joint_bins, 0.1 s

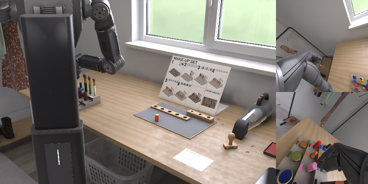R joints 15 16 -46 90 5 -55 26, 478 -40 880, 0 -1 -100, 92 38 0, 0, tips 12 34 105, 20 40 105, 5 42 106, -9 34 51, -18 33 46. L joints 131 25 -112 102 88 -69 77, 546 31 1351, 0 0 -100, -100 0 0, 81, tips 13 10 103, 18 -89 104, 3 -90 105, -11 -90 102, -24 -88 86. Torso joints 917. Base. Camera -1330 -223 1511, 92 -12 -36, -13 -99 0

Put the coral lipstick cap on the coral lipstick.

128 128 128 128 129 128 128 0 128 128 128 128 128 128 128 128 128 128 128 128 128 128 129 128 128 128 128 128 128 128 255 128 128 128 128 128 128 128 128 128 128 128 128 128 128 128 128 128 128 128
